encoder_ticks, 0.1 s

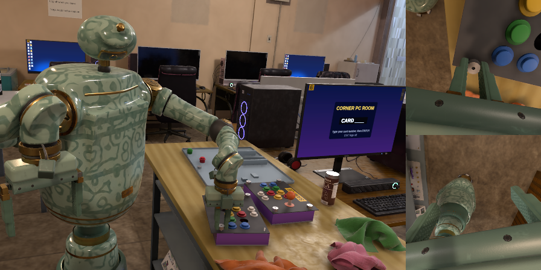R joints -41 77 70 131 158 -147 114, 274 -436 1110, 0 1 -100, -40 -92 -1, 110. L joints 74 19 -83 90 105 -109 49, 462 51 909, 0 0 -100, 84 54 0, 18. Torso joints 360. Base. Camera 765 -868 1463, -37 89 -27, 91 41 7
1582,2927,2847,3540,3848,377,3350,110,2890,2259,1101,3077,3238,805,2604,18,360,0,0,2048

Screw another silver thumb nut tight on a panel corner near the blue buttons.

1582,2928,2847,3540,3847,378,3350,110,2874,2257,1123,3079,3233,781,2310,0,360,0,0,2048
